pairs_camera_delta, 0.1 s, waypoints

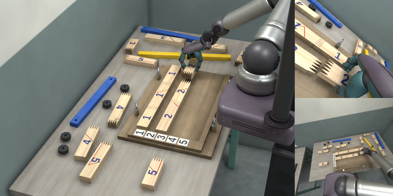R 189 -132 2031, 2 81 58, -94 -18 28, 36, tips 18 20 124, 24 71 125, 7 71 125, -10 43 56, -22 42 51. Base. Camera 1148, -2 -81 -59

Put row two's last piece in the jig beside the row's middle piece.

position x=+1 y=+17 z=+13 rotation rx=+0.3 ry=+0.1 rz=+0.0 grip=-14 thumb thumb_x=+4 thumb_y=+40 thumb_z=-15 index index_x=-3 index_y=-21 index_z=-6 middle middle_x=-1 middle_y=-19 middle_z=-8 ring ring_x=+0 ring_y=+0 ring_z=+0 little little_x=+0 little_y=+0 little_z=+0 | base forward=+0 left=+0 turn_left=+0.0
